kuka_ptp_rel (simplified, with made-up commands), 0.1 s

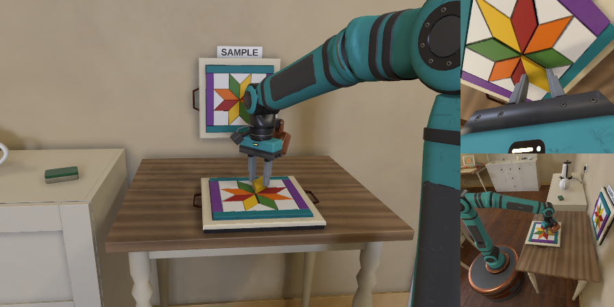R joints 3 2 109 0 69 61, 653 -30 56, 0 0 -100, 90 44 0, 37. Base. Camera -121 414 424, 86 -39 -31, -41 -91 1

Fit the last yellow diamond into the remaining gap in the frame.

PTP_REL {A1 0.01, A2 0.04, A3 0.20, A4 0.00, A5 -0.24, A6 -0.01}
GRIP(27.3)
